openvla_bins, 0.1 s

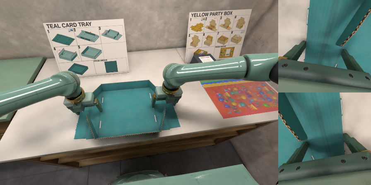R 127 60 578, -3 61 79, 99 -7 9, 102. L -247 92 554, 4 60 80, 99 -12 4, 102. Base. Head -8 53. Camera 1292, 0 -60 -80

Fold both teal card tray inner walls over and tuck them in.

127 127 127 128 128 128 232 128 127 126 128 128 128 232 128 128 128 128 128
